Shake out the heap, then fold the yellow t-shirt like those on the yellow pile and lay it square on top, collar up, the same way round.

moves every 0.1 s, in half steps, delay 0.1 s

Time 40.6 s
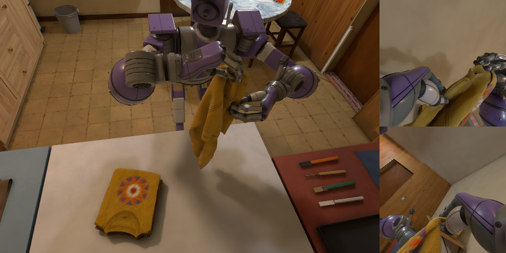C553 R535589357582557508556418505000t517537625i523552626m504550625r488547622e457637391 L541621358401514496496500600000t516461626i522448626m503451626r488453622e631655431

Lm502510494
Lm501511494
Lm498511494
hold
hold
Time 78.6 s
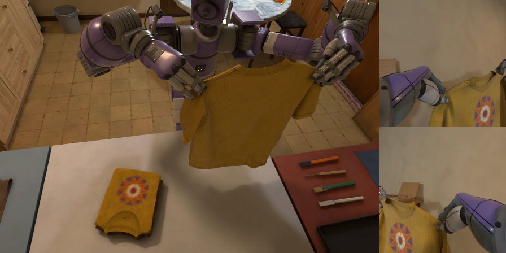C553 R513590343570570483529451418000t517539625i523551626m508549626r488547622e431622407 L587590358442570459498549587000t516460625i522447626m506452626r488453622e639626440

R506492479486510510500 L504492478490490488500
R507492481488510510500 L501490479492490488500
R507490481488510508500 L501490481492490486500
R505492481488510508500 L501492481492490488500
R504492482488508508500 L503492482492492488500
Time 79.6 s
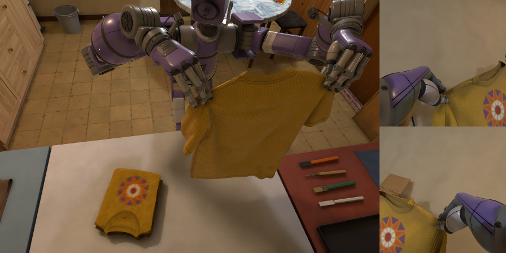C553 R515587333554573458525439425000t517539625i523551626m508549626r488547622e437617404 L588587347465573441497562579000t517460625i522447626m506452626r488453622e635622436

R500500500
hold
hold
hold
hold
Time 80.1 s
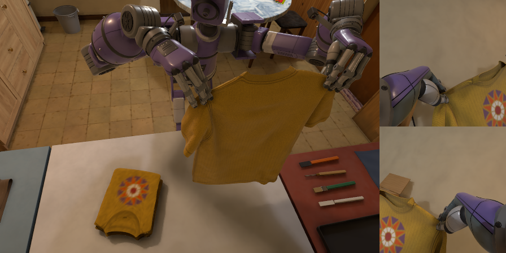C553 R515587333554573458525439425000t517539625i523551626m508549626r488547622e437617404 L588586347465573441496562578000t517460625i522447626m506452626r488453622e635622436

hold
hold
hold
hold
hold
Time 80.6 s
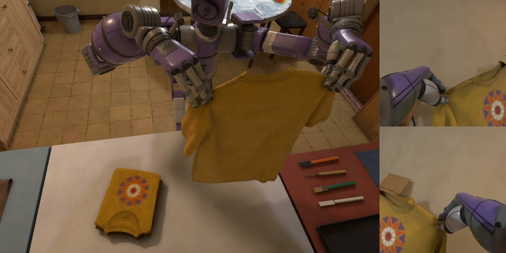C553 R515587333554573458525439425000t517539625i523551626m508549626r488547622e437617404 L588586347465573441496562578000t517460625i522447626m506452626r488453622e635622436

hold
hold
R503452482489500496500 L504454482489500500500
R505410463479500492500 L507410464479500499500
R507418458483500494500 L507418458481500499500
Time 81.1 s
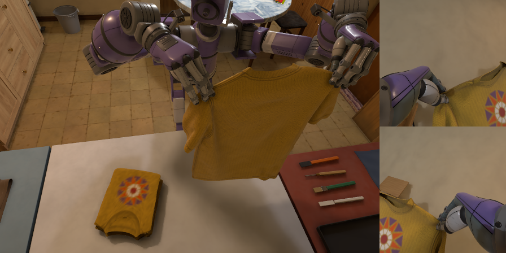C553 R516580330556569454524434429000t517539625i523551626m508549626r488547622e439616403 L589579345465570437496566575000t517460625i522447626m506452626r488453622e634620434

R507460464491500496500 L507460464489500500500
R499560502507502503500e474524507 L499560502506500500500e522528515
R493658542522502508500e421564528 L492656544525500501500e566572546
R489670558526500510500e420568532 L489670558529500502500e564576556
R492598544519498507500 L490598543521500501500e537542537
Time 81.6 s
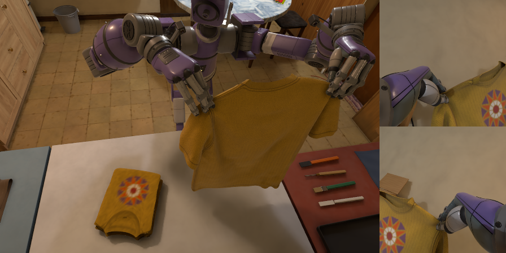C553 R516593331554573457524438425000t517539625i523551626m508549626r488547622e438619403 L589592345465573441496562578000t517460625i522447626m506452626r488453622e635623435

R496498509506498502500e488508510 L499500508504500500500e500496500
R505380463483500494500e552452477 L508380462482502497500e458446463
R510324440471500491500e584428470 L512324440469502497500e435418446
R509368452477500493500 L509366454475500499500
R503458480491502496500 L504458482489498500500
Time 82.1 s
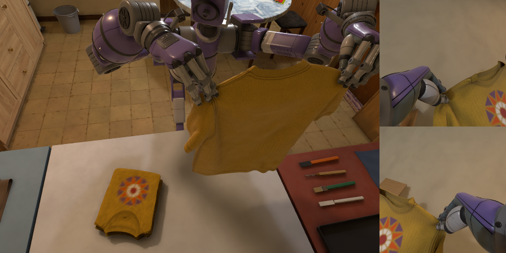C553 R516575326556567452524431431000t517539625i523551626m508549626r488547622e442614402 L589574340465567435498569572000t517460625i522447626m506452626r488453622e631618432

R496578522510502502500 L496580522510498502500
R489668551525500507500e415572528 L491670552527498502500
R490662554526500510500 L490660554527500502500
R493588540519500507500 L492586538519502501500
R498512510506498502500 L498512510506502500500
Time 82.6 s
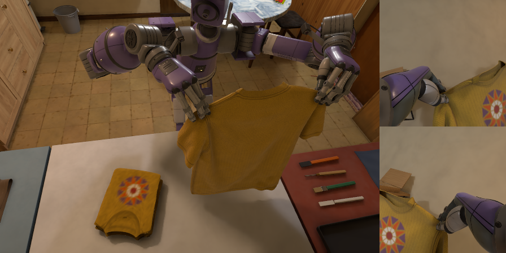C553 R515601335553576461525442422000t517539625i523551626m508549626r488547622e432623406 L588600349465575444496558581000t517460625i522447626m506452626r488453622e639629439

R504464478494498498500 L505466481494500500500
R504452472491500496500 L504452472490500498500e484476485
R503464486 L504464484
R500480500 L500478500
R499492502
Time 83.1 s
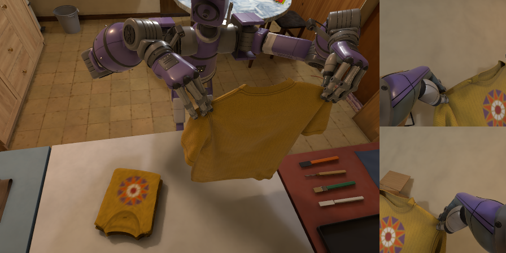C553 R516592331554573459525439425000t517539625i523551626m507549626r488547622e436620404 L589592345465573441497561579000t517460625i522447626m506452626r488453622e636625436

L500498500
hold
hold
hold
hold
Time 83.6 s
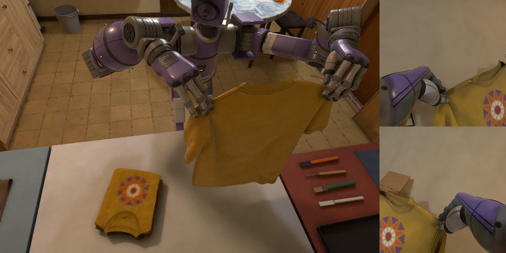C553 R516592331554573458525439425000t517539625i523551626m507549626r488547622e437620403 L589591345465573441497562579000t517460625i522447626m506452626r488453622e636624436

hold
hold
hold
hold
hold
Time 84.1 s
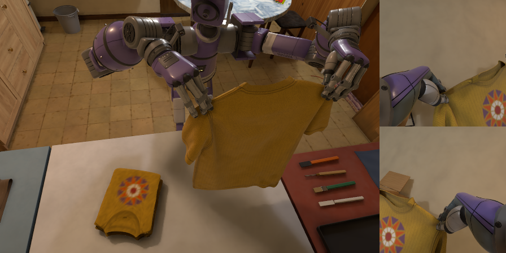C553 R516592331554573458525439425000t517539625i523551626m507549626r488547622e437620403 L589591345465573441497562579000t517460625i522447626m506452626r488453622e636624436

hold
hold
hold
hold
hold
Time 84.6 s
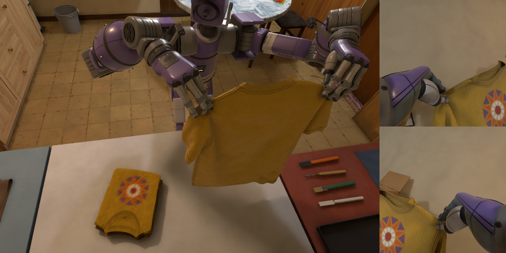C553 R516592331554573458525439425000t517539625i523551626m507549626r488547622e437620403 L589591345465573441497562579000t517460625i522447626m506452626r488453622e636624436

hold
hold
hold
hold
hold
hold
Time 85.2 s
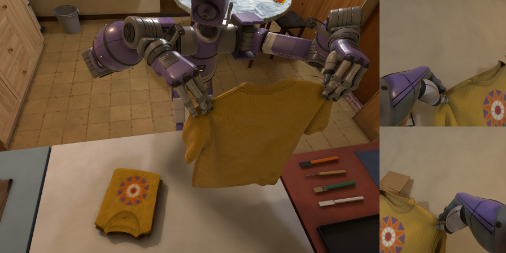C553 R516592331554573458525439425000t517539625i523551626m507549626r488547622e437620403 L589591345465573441497562579000t517460625i522447626m506452626r488453622e636624436

hold
R503500482498500499500 L504500482498500499500
R506500462496500500500 L508502462496500499500
R509504452496500500500 L509506452496500500500
R509506452494502498500 L509506452496498500500
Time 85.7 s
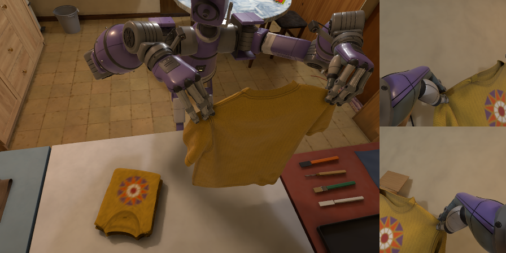C553 R516592325554572457525438426000t517539625i523551626m507549626r488547622e439620402 L590592340466572440497563578000t517460625i522447626m506452626r488453622e634625434

R509506452494502498500 L509506452494498498500
R508508452494502500500e525500486 L508508452494498498500
R508512452494502500500e521500489 L509512452494498500500
R509514452494502500500 L509512452494498500500
R509514454494502500500 L509514452494500498500
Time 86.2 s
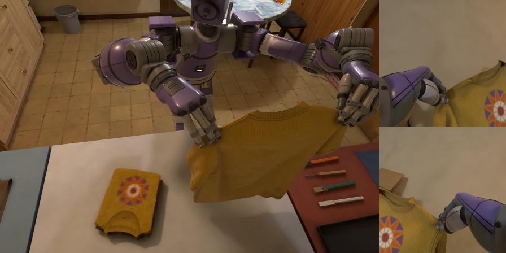C553 R519595311554570453524434429000t517539625i523551626m507549626r488547622e447621397 L592594325467569436496567574000t517460625i522447626m506452626r488453622e628626427

R507516453494502498500 L509516452494498498500
R509518454494502498500 L508518456494498500500
R509522454494502500500 L508522456492498499500
R508528456494500500500 L511526455
R509536454 L509536454
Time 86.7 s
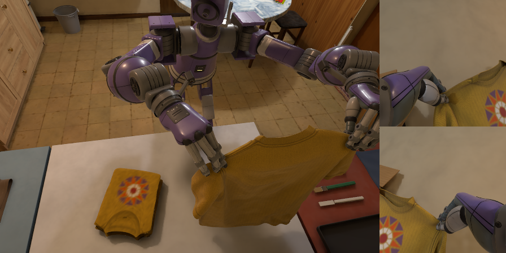C553 R521600299554567449523430432000t517539625i523551626m507549626r488547622e454623394 L594599313469567432497571571000t517460625i522447626m506452626r488453622e623628423

R508546456 L508546456
R508556460 L508556460
R505558476 L505558476
R500556496 L501554496e516532508
R495552519500502500500e453528510 L499552521e538534525
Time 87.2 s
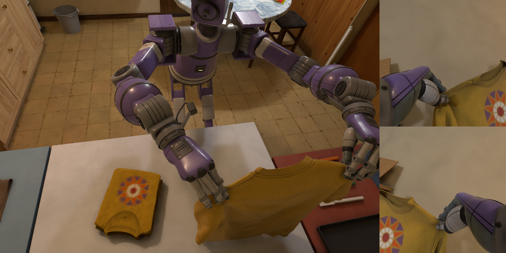C553 R523614290554567449523430433000t517539625i523551626m507549626r488547622e461630390 L596613304469566432496571571000t517460625i522447626m506452626r488453622e618633418

R493552540 L493552540e549542535
R490550554 L490552554
R488554560 L488554560
R488552560 L489552558
R490552556 L490552554
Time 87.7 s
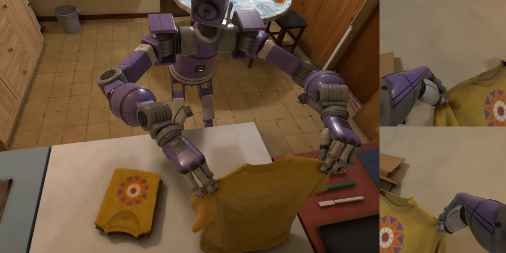C553 R521629303554566448522429433000t517539625i523551626m507549626r488547622e443641397 L594629317469566432496571570000t517460625i522447626m506452626r488453622e632647430

R491554552502498501500 L491554552503502499500
R492554550504498501500 L490554550
R490556550 L490554550504500501500
R491554548 L491554548
R492556550502500501500 L490556550
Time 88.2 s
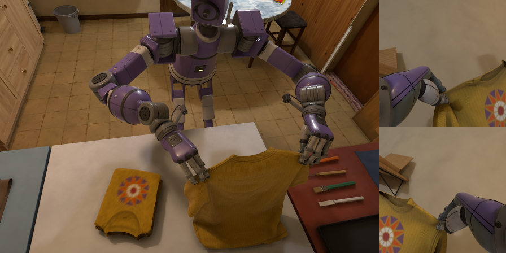C553 R518643316553567449523430432000t517539625i523551626m507549626r488547622e434649403 L591642330469567433496570571000t517460625i522447626m506452626r488453622e638656439

R492552548504500501500 L492552548503502499500
R491552548 L493552547
R491552548e470522536 L491552548
R491552548502500501500e472518534 L489554547502500501500
R491552548 L491552548
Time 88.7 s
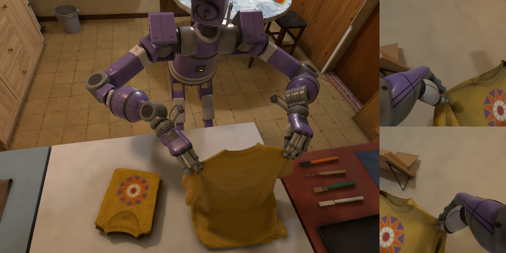C553 R516657329553568450523431431000t517539625i523551626m507549626r488547622e426657412 L589657343469568434497569572000t517460625i522447626m506452626r488453622e642664451

R491550546502498501500 L491550546502500501500e512514543
R493548547 L491548546504500500500e510510542
R493548547502500501500 L491548546e507514543
R492546544 L492546544
R492546544502500501500 L492546544502502501500
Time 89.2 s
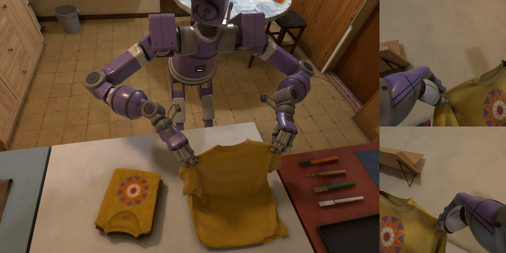C553 R514672344553569451523433430000t517539625i523551626m507549626r488547622e419664424 L586672357469569435496567574000t517460625i522447626m506452626r488453622e644671466

R492544544502498501500 L493544542
R492544544 L493544542
R491540541 L493540542500502500500
R493538540500498500500 L493538542
R493538540 L493538540500502500500
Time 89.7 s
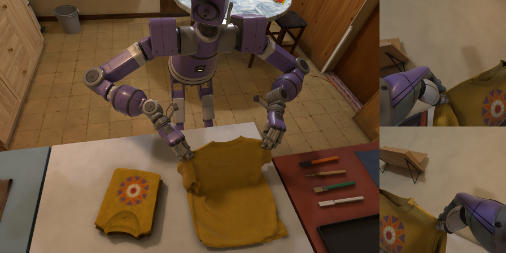C553 R511682354553570452524433430000t517539625i523551626m507549626r488547622e415667432 L584682368468569436497567574000t517460625i522447626m506452626r488453622e645674475

R492536540502498501500 L492538538
R492536538e487500529 L492536538500502500500
R493532536500498500500e492504527 L493532536
R494532534e491506529 L494532534
R494530532 L494530532500502500500
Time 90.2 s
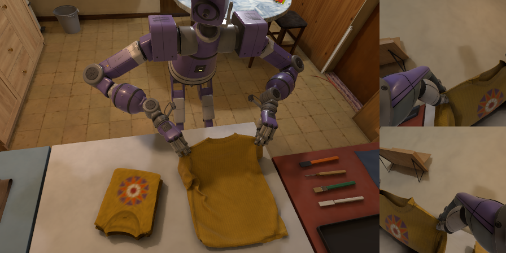C553 R510692365554570453525433430000t518539625i523551626m507549626r488547622e412669441 L582692379467569436498567574000t517460625i522447626m506452626r488453622e643678486

R493528529 L495528530
R493528529500498500500 L495528530
R494524528 L495524526
R498514516 L496514516
hold
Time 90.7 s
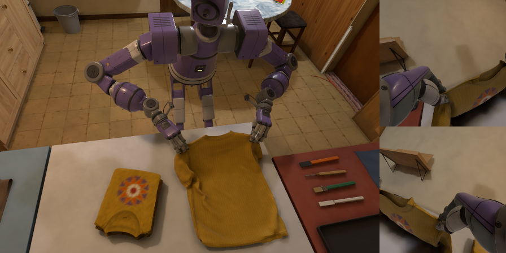C553 R508699373554570453526433430000t518539625i523551626m507549626r488547622e411671448 L581699386467569436499567574000t517460625i522447626m506452626r488453622e640681496

L500502500503502499500
L500500500
L502500501500500500500
hold
L500500500
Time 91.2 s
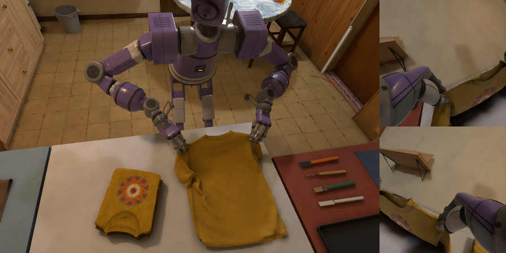C553 R508699373554570453526433430000t518539625i523551626m507549626r488547622e411671449 L581699387467570437499567574000t517460625i522447626m506452626r488453622e640681497

Le504496495
hold
hold
hold
hold
R498504510499502502500 L498504510499498497500
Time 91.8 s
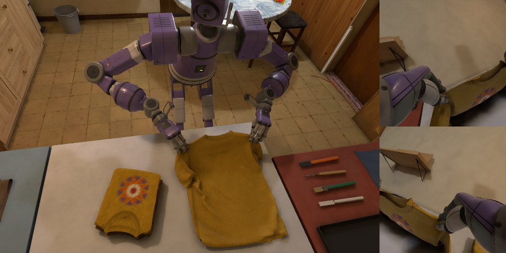C553 R508699373554570453526433430000t518539625i523551626m507549626r488547622e411671449 L581699387466570437499567574000t517460625i522447626m506452626r488453622e640680496

R499508521497504503500 L497508520498496495500
R498508529496504505500 L496510526498496495500
R499510532496504505500 L495510530498496493500
R499512532495506507500 L494510532497494490500
R499512536493506508500e500506522 L493512536497492490500
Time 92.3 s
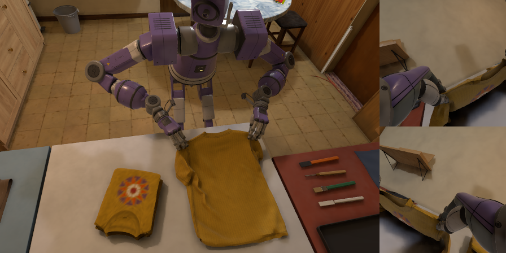C553 R508701378551570450526432431000t518539625i523551626m507549626r488547622e410672452 L580701392471570435500568573000t517460625i522447626m506452626r488453622e638682502

R498514540493506508500e500506523 L492514538496494492500
R498514540493506508500e501510526 L492514538497494490500
R497514537493506506500e503510527 L492516538495494490500
R498512527496506505500 L493516536495494492500
R500508513 L496512522
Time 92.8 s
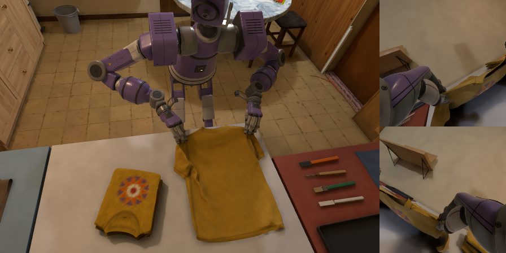C553 R507705389542570442527429434000t518539625i523551626m507549626r488547622e411675460 L579705403483570430502571570000t517460625i522447626m506452626r488453622e627687518

L499506508499498497500
hold
hold
hold
hold
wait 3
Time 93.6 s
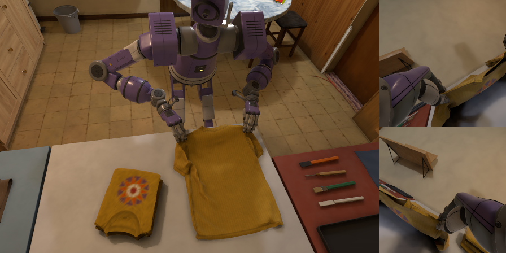C553 R507706390541570441527430434000t518539625i523551626m507549626r488547622e411675461 L578706405485569429502572570000t517460625i522447626m506452626r488453622e625687520

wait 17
Re504496508 Le498492499
R500502500e505494510 L500502500e492490504
Re507492511 Le485490507
Re508490514 Le479490509
R499502502e510486514 Le474486512
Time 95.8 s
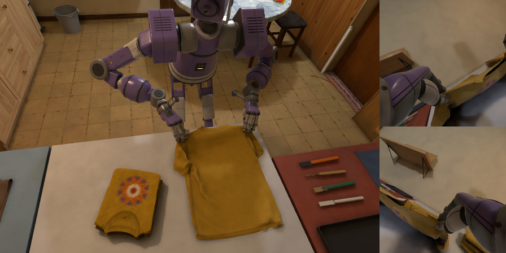C553 R507706390541570441527429434000t518539625i523551626m507549626r488547622e413674463 L578706405485569429502572570000t517460625i522447626m506452626r488453622e622685521

Re511484517 L502502501e470484512
Re513484518 Le465484515
Re515482518 L500502500502500501500e461484513
Re516482519 L500502500e459482512
Re517480517 Le455482511
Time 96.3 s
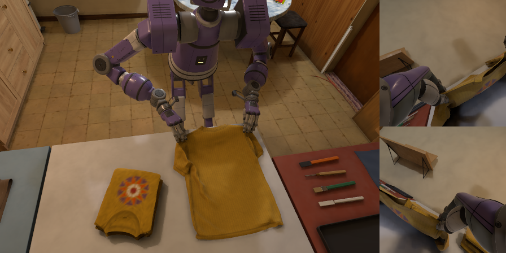C553 R507706390541570441527429435000t518539625i523551626m507549626r488547622e415670467 L578706404485569429502572570000t517460625i522447626m506452626r488453622e614681524

Re517478517 Le451482511
Re518478515 Le447482510
Re518478513 Le448484508
Re517480513 L499500502e451484505
Re515482510 Le458486504
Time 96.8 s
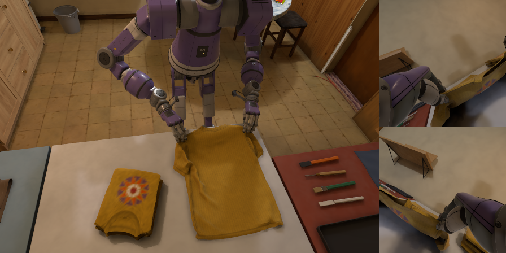C553 R507706390541570441527429435000t518539625i523551626m507549626r488547622e420665471 L578706405485569430502571570000t517460625i522447626m506452626r488453622e600677527

R500500500e512484507 L500500500e466488500
Re509486505 L500500500500500500500e475490499
R498498499e507488505 L500498500e484490498
R498498499500500500500e503492503 L502498501e492494499
R500496500e502496501 Le496496499
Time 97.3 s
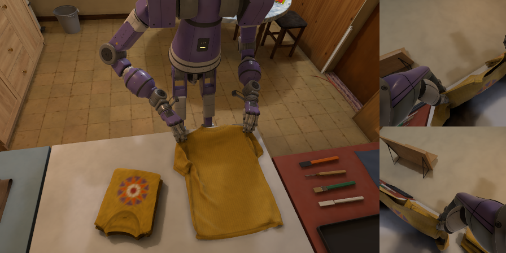C553 R507706390541570441527429434000t518539625i523551626m507549626r488547622e424661473 L578706405485569429502572570000t517460625i522447626m506452626r488453622e591674527

hold
hold
hold
hold
hold
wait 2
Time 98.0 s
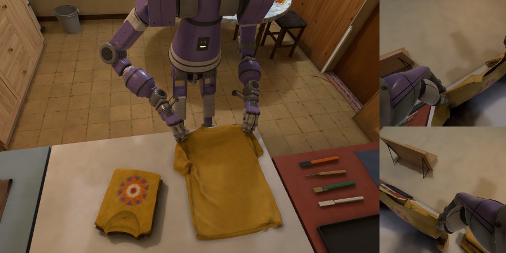C553 R507706390541570441527429434000t518539625i523551626m507549626r488547622e424660473 L578706405485569430502571570000t517460625i522447626m506452626r488453622e590673527

hold
hold
hold
L500500500
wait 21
Le511498500
hold
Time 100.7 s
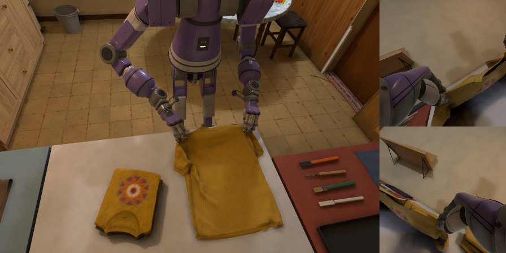C553 R507705390541570441527429435000t518539625i523551626m507549626r488547622e424660473 L578706405485569429502572570000t517460625i522447626m506452626r488453622e590673527

Le518496498
hold
Le513496499
hold
Le511498500
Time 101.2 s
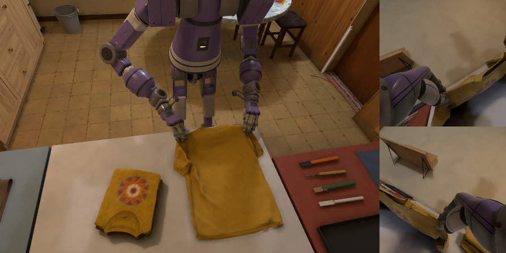C553 R507705390541570441527429435000t518539625i523551626m507549626r488547622e424660473 L578706405485569429502572570000t517460625i522447626m506452626r488453622e594672526

hold
hold
Le510496497
hold
hold
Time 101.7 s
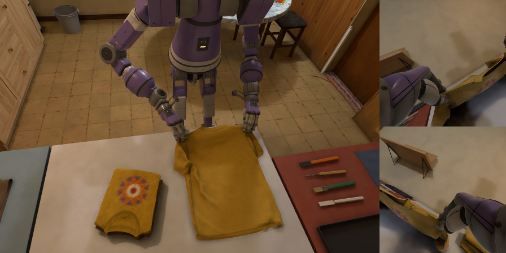C553 R507705390541570441527429435000t518539625i523551626m507549626r488547622e424660473 L578706405485569429502572570000t517460625i522447626m506452626r488453622e596672526

Le509498499
hold
Le511496498
hold
Le511496498
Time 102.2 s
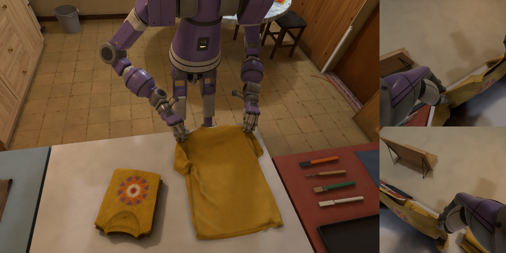C553 R507705390541570441527429435000t518539625i523551626m507549626r488547622e424660473 L578706405485569429502572570000t517460625i522447626m506452626r488453622e598671526

hold
Le519496494
Le526494495
R500496500497502501500 L500496500499498497500
R500490500494506504500 L498490499495496496500
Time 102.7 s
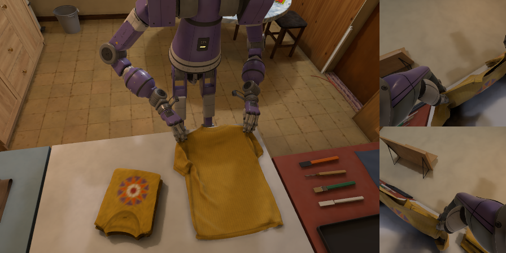C553 R507705390540570440527429435000t518539625i523551626m507549626r488547622e424660474 L578706405486569429502572570000t517460625i522447626m506452626r488453622e602670525

R501490503492508504500 L496486499494492493500
R501490503492508505500 L496486499494492493500
R503488503492508505500 L498488499495492492500
R504486501490508505500 L498486499495490492500
R504486501489508507500 L498484499493490491500
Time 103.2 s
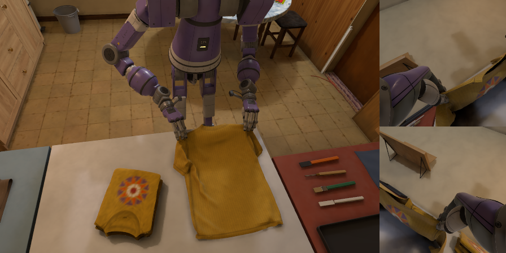C553 R507702390533567433525425438000t518539625i523551626m507549626r488547622e426662476 L578702404495566425502575566000t517460625i522447626m506452626r488453622e594672527

R503486503489510507500 L497484501491490490500
R503486503489512507500 L497486501491490490500
R503488503489512507500 L497486501493488491500
R501488503487512506500 L496486500491488490500
R501488503486512508500 L496488500491488490500e483502500
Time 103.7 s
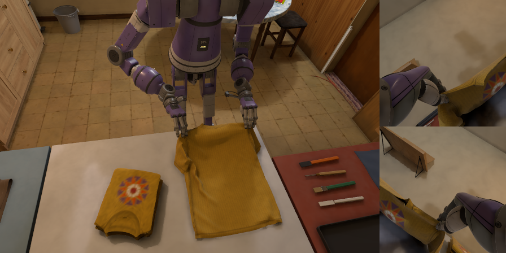C553 R507698391522561423524421444000t518539625i523551626m507549626r488547622e430665479 L578698404509560420502580560000t517460625i522447626m506452626r488453622e584674529

R503490503488512508500 L496490500493488489500
R503492503491514507500 L497490501493486489500
R503492503491514507500 L497492501493484491500
R502492505491514507500 L497496501496490494500
R501494503494510504500 L497498501499496497500e507500498
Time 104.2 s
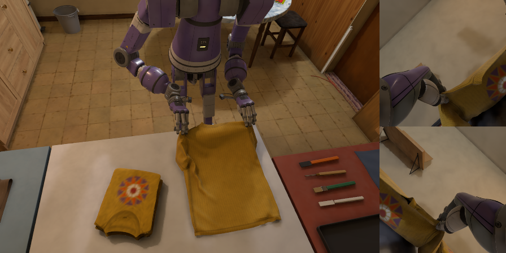C553 R507695391508553416523417450000t518539625i523551626m507549626r488547622e436669483 L577695404524553419502583555000t517460625i522447626m506452626r488453622e576674529

L500498500e538498495
Le557498489
Le568496485
L500502500e574494481
Le576492473
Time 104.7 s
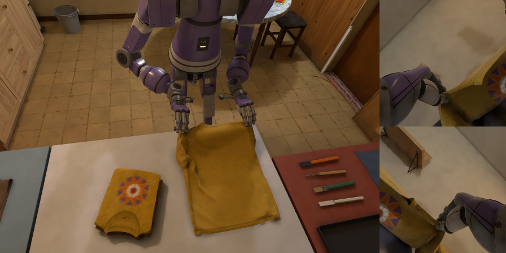C553 R507695391504552415523416450000t518539625i523551626m507549626r488547622e438671484 L577695404525553419503583555000t517460625i522447626m506452626r488453622e586674527

Le579488466
Le575486460
R499498502497506501500 L499498502500494496500e541494471
R500496504494512504500 L496494505495486490500
R502494507491514507500 L493490506493482489500
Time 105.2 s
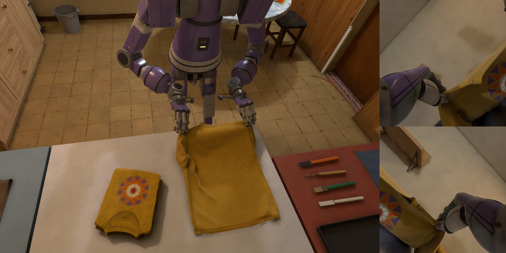C553 R507694392500550414522416451000t518539625i523551626m507549626r488547622e440672485 L577694405531550419503584554000t517460625i522447626m506452626r488453622e603672519

R501494509491514507500 L495492507495482492500
R502494507493514506500 L497494507495484492500
R502494507493514506500 L497494507495486492500
R502496507493514506500 L495496507495488492500
R501498509493514506500 L495498507496488492500
